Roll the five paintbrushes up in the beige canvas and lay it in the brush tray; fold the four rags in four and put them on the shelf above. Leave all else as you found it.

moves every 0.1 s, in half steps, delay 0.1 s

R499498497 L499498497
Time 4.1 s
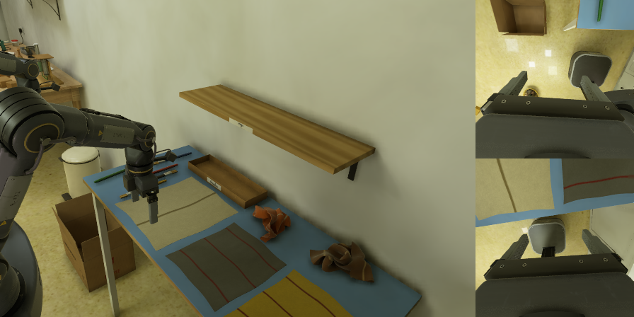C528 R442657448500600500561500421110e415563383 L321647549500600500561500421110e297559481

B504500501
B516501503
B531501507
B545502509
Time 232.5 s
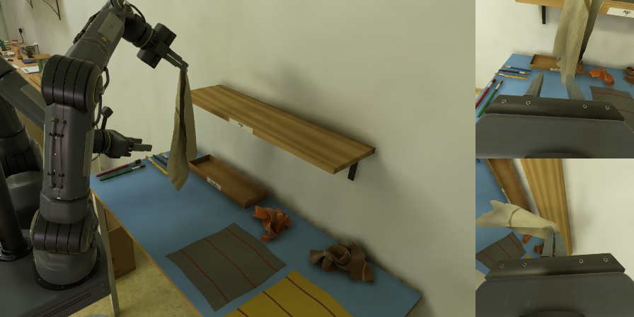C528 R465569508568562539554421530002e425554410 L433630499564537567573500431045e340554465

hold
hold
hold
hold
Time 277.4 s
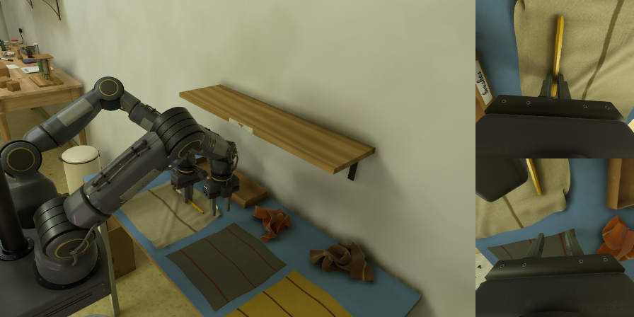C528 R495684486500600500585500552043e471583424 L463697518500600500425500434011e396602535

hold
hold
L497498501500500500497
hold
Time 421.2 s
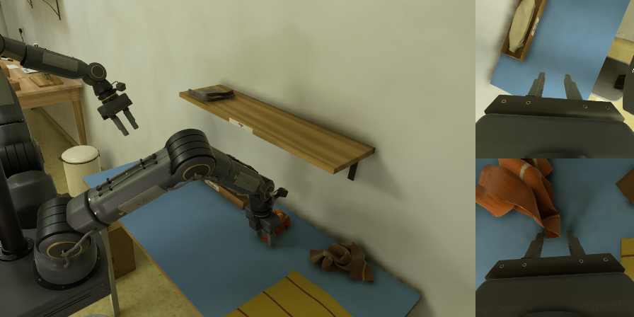C528 R533696469518597516566500425047e479591414 L410640543551585489450519415039e319561510

R499502502500500500500
R498500499504500497483
R498498499505500496500
R498498499505500496490
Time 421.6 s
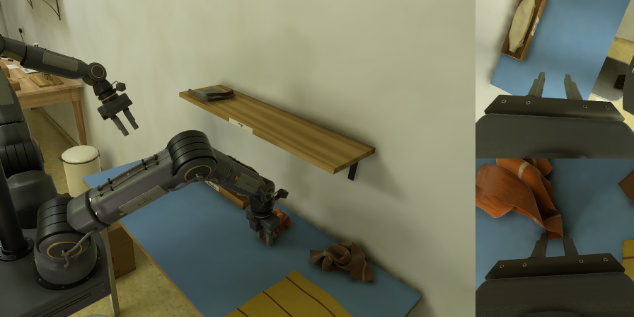C528 R534697469518597516566500425030e480593415 L410640543551585489450519415039e319561510

R498498499503500495490
R498498499503500495491
R498498499505500496500
R498498499505502496490
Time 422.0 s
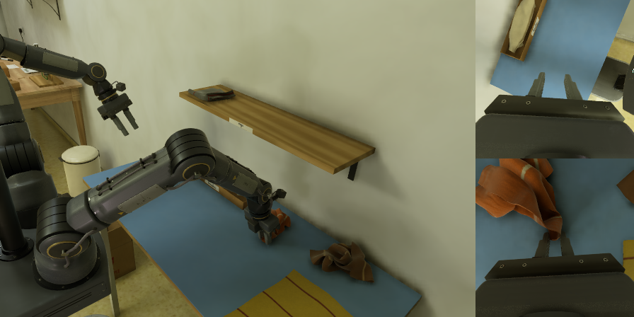C528 R534697469521596519567500425020e479591414 L410640543551585489450519415039e319561510

R498498499505502496500
R498498499505500496494
R499498497503500495494
R498498499502500497500
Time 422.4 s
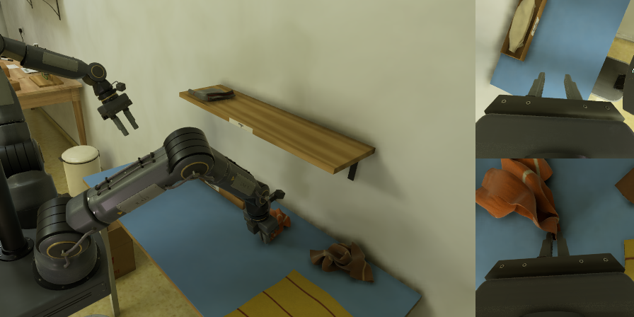C528 R534697469525594522566500425009e478590413 L410640543551585489450519415039e319561510

hold
hold
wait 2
R491486495501500498500
R481470489502500497500
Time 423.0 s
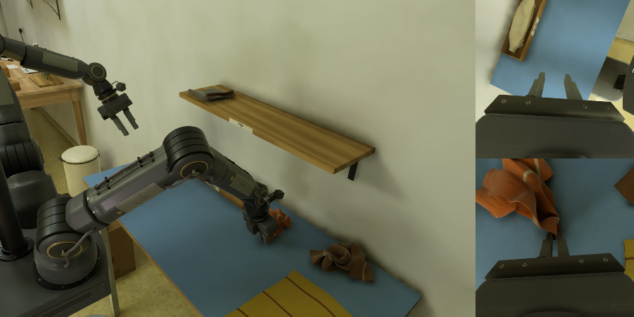C528 R534697469525594523566500425009e478590413 L410640543551585489450519415039e319561510

R475460488
R472458489503500499500
R470456492503500499500
R467450493502498497500e470464476
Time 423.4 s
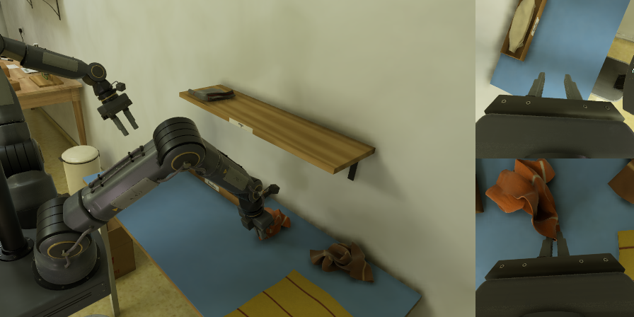C528 R529690467527593524566500425009e473583410 L410640543551585489450519415039e319561510

R463444493503498495500
R457442494503496495500
R450434499503496495500
R444430501504496493500
